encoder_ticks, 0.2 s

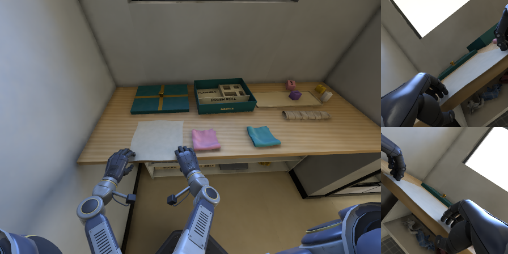R joints -101 68 136 105 54 -46 -123, 441 28 838, 60 22 -77, 72 26 64, 32, tips 15 25 124, 21 71 126, 4 72 125, -12 70 122, -27 73 110. L joints 54 -24 -17 112 66 -47 -79, 443 242 838, 64 -9 -76, -76 10 -64, 36, tips 15 -20 125, 21 -71 125, 4 -71 126, -12 -70 121, -27 -73 109. Torso joints 554. Base. Camera 110 -3 1414, 67 -4 -74, -5 -100 0
900,2822,3593,3246,2666,1524,644,32,15,25,124,21,71,126,4,72,125,-12,70,122,-27,73,110,2657,1771,1857,3327,2805,1513,1149,36,15,-20,125,21,-71,125,4,-71,126,-12,-70,121,-27,-73,109,554,0,0,2048

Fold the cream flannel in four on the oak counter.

897,2825,3594,3249,2665,1525,644,25,15,28,125,21,66,126,4,67,125,-12,66,122,-27,69,110,2657,1767,1860,3333,2804,1509,1150,27,15,-26,125,21,-67,125,4,-67,126,-12,-67,121,-28,-69,109,554,0,0,2048
